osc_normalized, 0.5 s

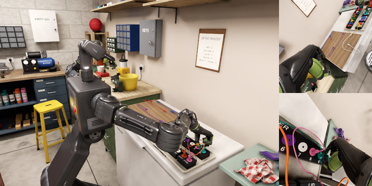R 505 -413 67, -6 -34 -94, 98 -21 1, 0, tips 16 36 104, 19 54 106, 7 44 64, -10 41 57, -22 41 52. L 298 401 367, 0 -1 -100, -87 50 0, 12, tips 18 -28 106, 18 -66 108, 7 -44 74, -10 -40 66, -22 -39 59. Base. Camera -212 -937 686, 47 81 -34, 86 -50 0

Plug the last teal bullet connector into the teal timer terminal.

[0.021, 0.003, 0.207, 0.002, 0.004, 0.000, 0.76, -0.014, -0.148, 0.055, -0.031, 0.173, 0.055, -0.006, -0.002, 0.053, -0.001, -0.007, 0.038, -0.004, -0.003, 0.031, 0.023, -0.011, -0.002, 0.002, 0.005, 0.000, 0.76, 0.000, 0.000, 0.000, 0.000, 0.000, 0.000, 0.000, 0.000, 0.000, 0.000, 0.000, 0.000, 0.000, 0.000, 0.000, 0.000, 0.000, 0.000]
